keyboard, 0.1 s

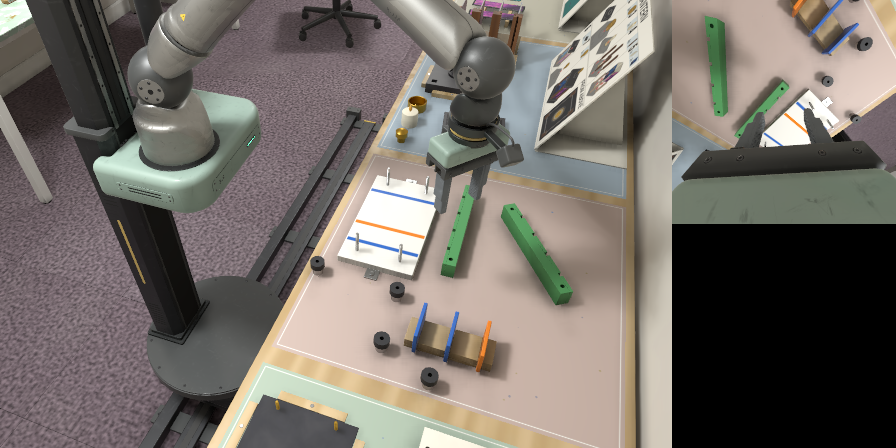R 182 581 640, -1 100 0, -88 0 -47, 56. Camera 754, -1 71 71, 100 2 0

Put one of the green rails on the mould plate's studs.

> d23 f9 w8 e2 x5
